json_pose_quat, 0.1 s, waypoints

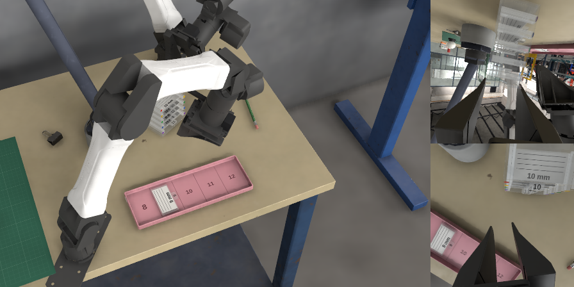R 189 23 82, -31 5 -95, 9 100 2, 30. L 135 130 115, -33 -88 -33, 94 -35 0, 50. Camera 480 -834 1127, -15 62 -77, 96 27 2
{"right": {"position": [0.189, 0.023, 0.082], "rotation": [0.156, -0.044, -0.987, -0.018], "gripper": 0.030}, "left": {"position": [0.135, 0.130, 0.115], "rotation": [0.328, 0.672, 0.465, -0.475], "gripper": 0.050}}

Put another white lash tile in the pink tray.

{"right": {"position": [0.172, 0.059, 0.088], "rotation": [0.171, -0.142, -0.974, -0.033]}, "left": {"position": [0.135, 0.129, 0.114], "rotation": [0.326, 0.671, 0.466, -0.476], "gripper": 0.046}}
